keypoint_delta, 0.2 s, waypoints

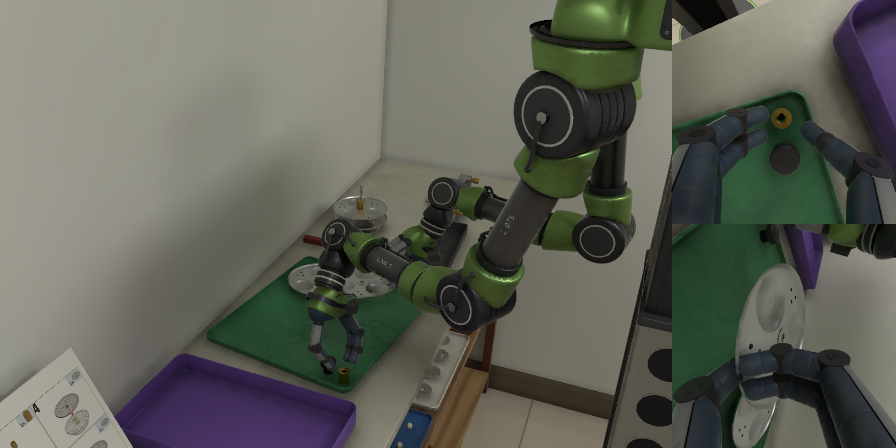R 107 843 1447, -82 42 -40, -38 -91 -18, 0, tips 0 -28 147, 12 -22 113, -12 -23 114. L 25 910 1217, 22 93 -30, -80 0 -60, 29, tips 0 24 145, 12 -22 147, -12 -22 147. Base. Camera 964, 1 45 89, 100 -2 0

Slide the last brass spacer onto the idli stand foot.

R500500500500500500500500500t500508498i500498498m500496497 L503527497497499496504499502t500500500i500500500m500500500 B500500500
